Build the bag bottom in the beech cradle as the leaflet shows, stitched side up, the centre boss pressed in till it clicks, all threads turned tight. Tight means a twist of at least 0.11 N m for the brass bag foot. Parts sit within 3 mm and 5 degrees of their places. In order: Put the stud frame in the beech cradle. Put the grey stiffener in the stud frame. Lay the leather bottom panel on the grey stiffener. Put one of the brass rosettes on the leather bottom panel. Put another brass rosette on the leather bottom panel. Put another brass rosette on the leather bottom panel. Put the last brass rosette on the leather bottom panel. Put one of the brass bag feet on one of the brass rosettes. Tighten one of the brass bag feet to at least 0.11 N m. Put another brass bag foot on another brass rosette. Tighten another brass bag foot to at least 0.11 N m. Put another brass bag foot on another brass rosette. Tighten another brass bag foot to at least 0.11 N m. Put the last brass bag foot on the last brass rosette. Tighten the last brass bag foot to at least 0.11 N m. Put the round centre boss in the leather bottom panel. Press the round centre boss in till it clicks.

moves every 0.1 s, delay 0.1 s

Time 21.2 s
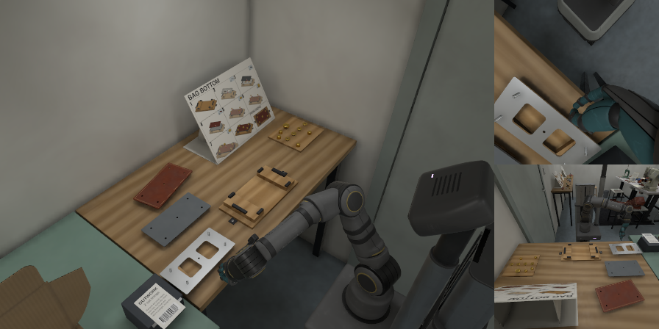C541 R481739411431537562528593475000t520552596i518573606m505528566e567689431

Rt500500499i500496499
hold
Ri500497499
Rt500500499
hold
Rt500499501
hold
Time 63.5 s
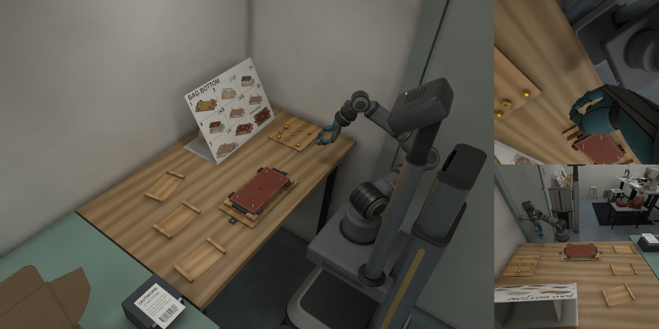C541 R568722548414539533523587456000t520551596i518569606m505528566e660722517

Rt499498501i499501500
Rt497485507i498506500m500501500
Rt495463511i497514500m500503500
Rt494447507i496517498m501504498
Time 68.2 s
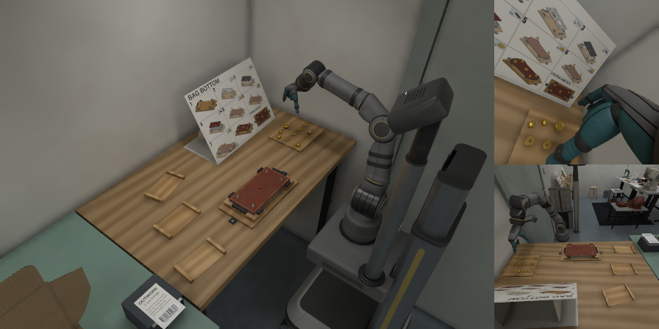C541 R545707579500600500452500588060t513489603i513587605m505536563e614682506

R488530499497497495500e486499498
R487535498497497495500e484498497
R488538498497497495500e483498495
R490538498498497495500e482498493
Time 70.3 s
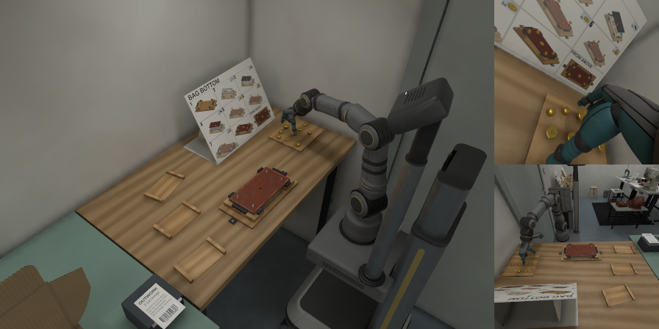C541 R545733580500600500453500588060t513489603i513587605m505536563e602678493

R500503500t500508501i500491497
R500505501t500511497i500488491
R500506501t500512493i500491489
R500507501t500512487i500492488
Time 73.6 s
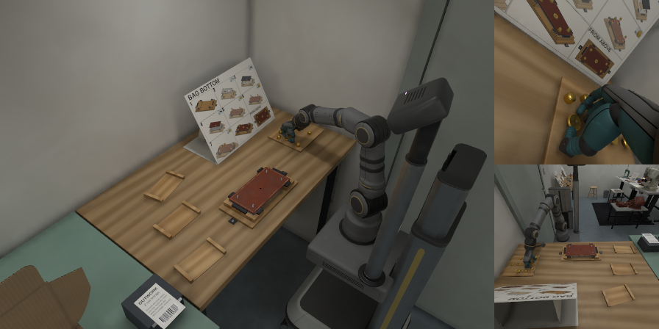C541 R545751581500600500453500588013t514522590i514558591m505536563e600679497

Rt500501500i500496500
Rt500502500i500496500
Rt500503500i500496500
Rt500500499i500499500
Rt500502499i500498499m500500498
Rm500500497
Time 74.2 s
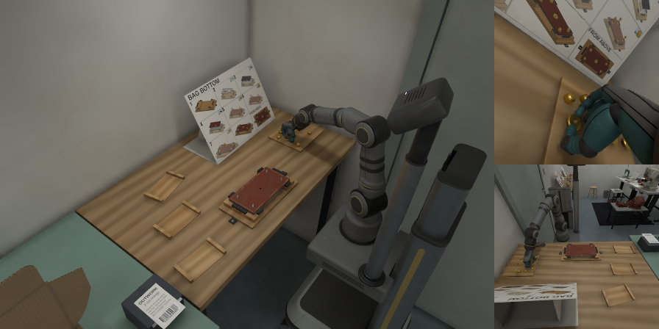C541 R545751581500600500453500588009t514523590i515554592m505536563e600679497

Rt501504499i501496498
Rm500500497
Rm500500497
hold
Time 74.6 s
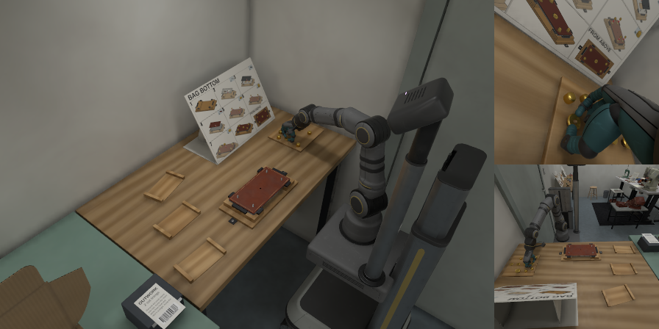C541 R545751581500600500453500588008t514524590i515553591m505536559e600679497

Rm500500497
R500500501
R500496501
R500492500m500501498
R498485495500498500500
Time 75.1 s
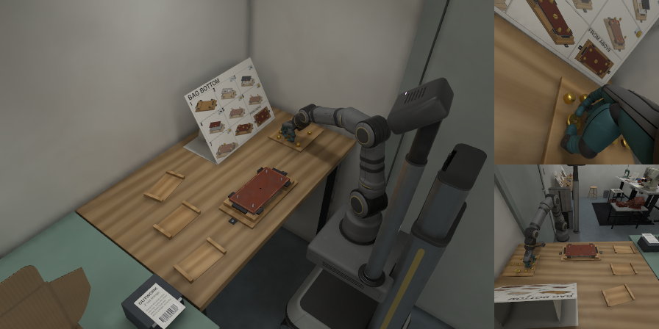C541 R545751581500600500452500588008t515524590i515553591m506536556e600679497

R495480488500495500500
R490478476499490500500
R486480464499487500500
R482485451499483500500
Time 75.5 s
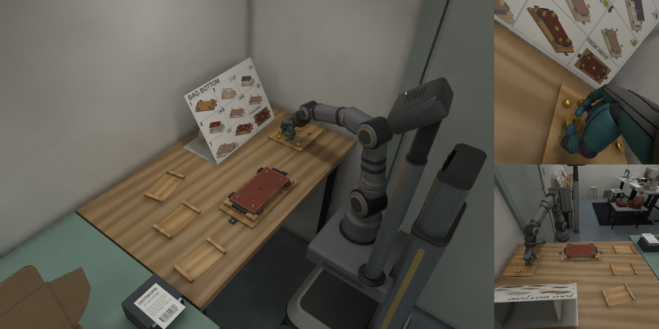C541 R544745578500600500449500586009t515524590i515553591m506537554e602679493

R479490443500482500500
R477494439500481500500
R476495437500480500500
R476495437499480500500
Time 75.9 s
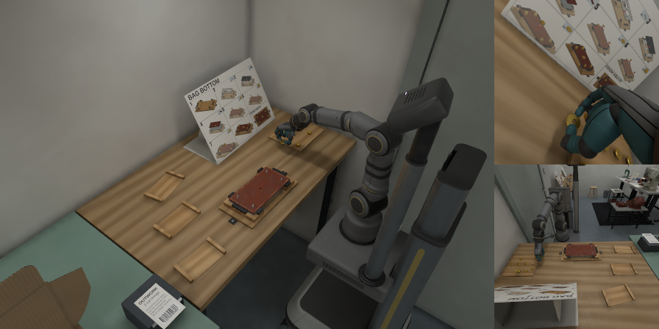C541 R538741560500600500433500574009t515524591i515553591m506537554e606678484

R476495436499480500500
R476495437499480500500
R476495437499480500500
R476495437499480500500
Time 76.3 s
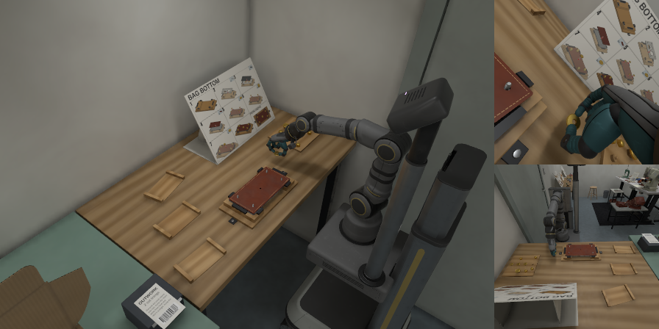C541 R530739539500600500418500557009t515524591i515553591m506537554e611678476

R476495437499480500500
R476495437500480500500
R476496436499480500500
R476496436499480500500
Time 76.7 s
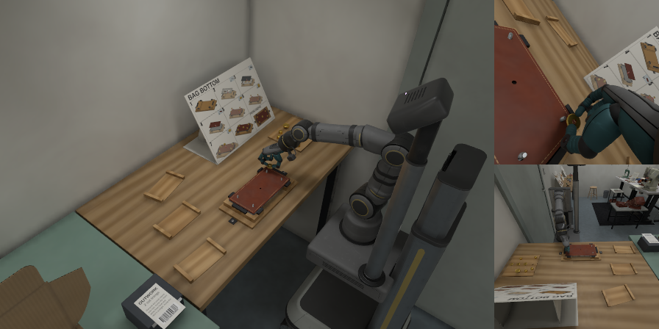C541 R522738518500600500407500537009t515524591i515553591m506537554e615679473

R476497437499480500500
R476498437499480500500
R477500437499480500500
R478501440499481500500
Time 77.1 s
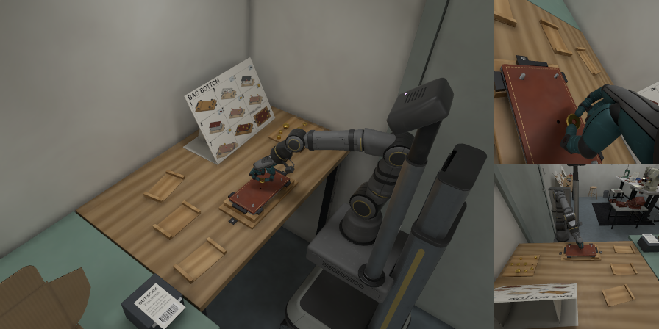C541 R514737497500600500401500516009t515524590i515553591m506537554e615679474

R480501446500483500500
R484501458500487501500
R489501471499491501500
R494500484
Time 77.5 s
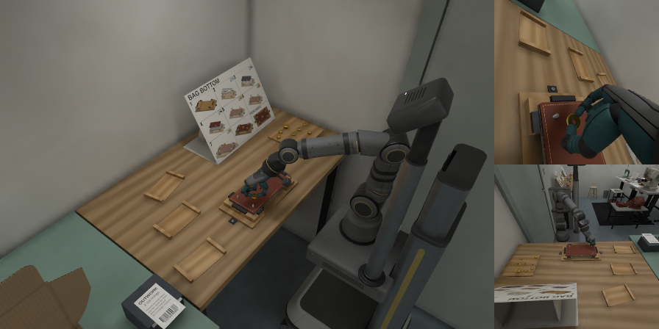C541 R508737479501600501400501496009t515524590i515553591m506537554e610678477

hold
hold
hold
hold
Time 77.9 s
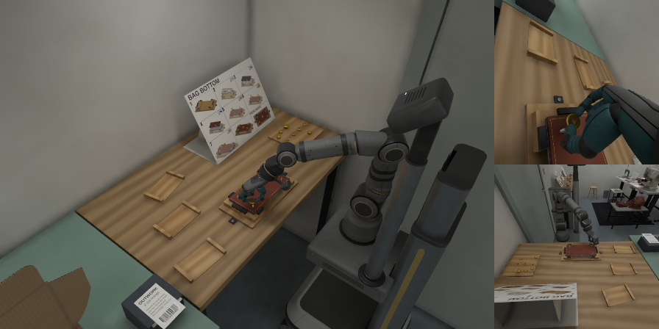C541 R506737474500600500400500492009t515524590i515553591m506537554e609678477

hold
hold
R500500502
R501500502
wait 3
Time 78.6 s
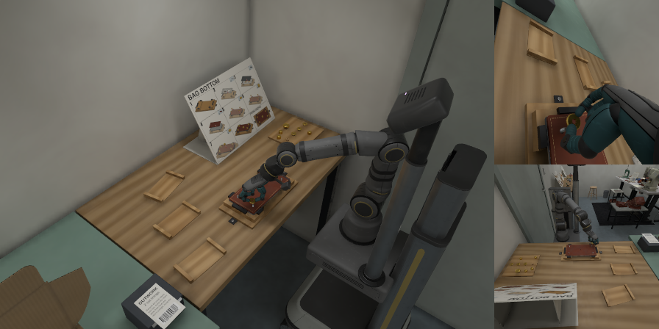C541 R506737475500600500400500492009t515524590i515553591m506537554e609678477

hold
R500500501t500504498i500497500
R500502502
R500504502
R501505503500499500500
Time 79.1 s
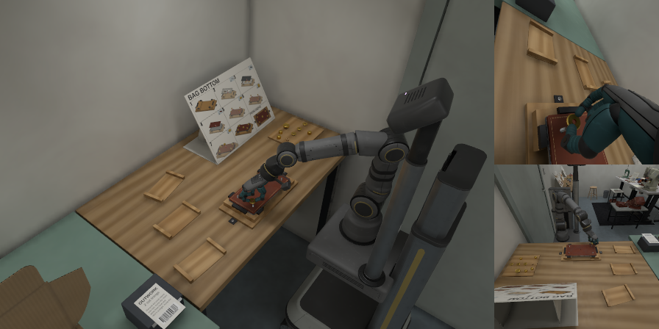C541 R506737475500600500400500492009t515524590i515553592m506537554e609678477

R501506503
R501506503
R501506503
R501506502
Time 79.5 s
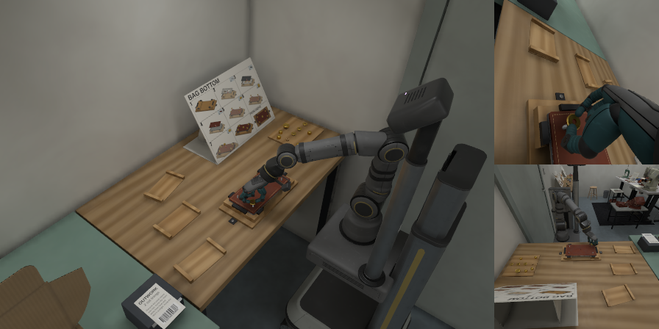C541 R507740476500600500400500491008t514524590i515553592m506537554e609678478

R501506502
R501506502
R500505502
R500504502
